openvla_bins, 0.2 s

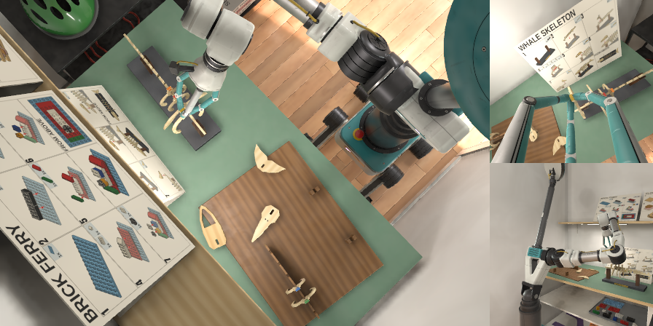R -147 -127 1204, -42 44 80, 26 -78 57, 4, tips 0 -8 199, 9 5 200, -6 2 199. Base. Camera 1468, 0 -12 -99

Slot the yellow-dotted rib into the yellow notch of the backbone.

105 92 136 127 127 128 0 128 128 128 128 128 128 128 128 128 128 128 128
